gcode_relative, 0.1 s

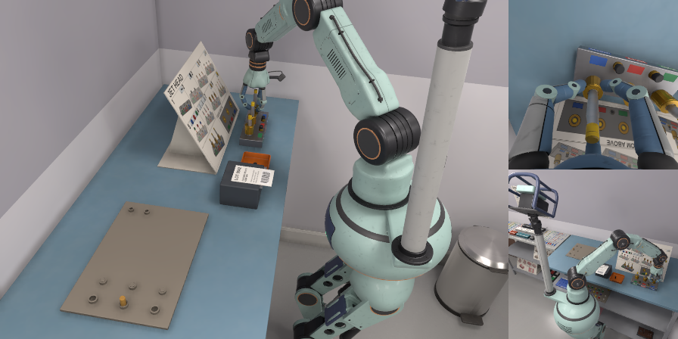R 352 -465 69, 0 0 -100, 29 96 0, 24, tips 0 -21 146, 17 10 146, -18 10 146. Base. Camera 209 908 807, 7 -80 -60, -99 -13 6

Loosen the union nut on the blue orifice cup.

G91 G1 X0.7 Y0.6 Z0.0 A-0.2 B0.1 C12.7 S10.7
M100 (thumb) 0.0 -4.0 2.0
M100 (index) 8.0 5.0 5.0
M100 (middle) -8.0 4.0 4.0
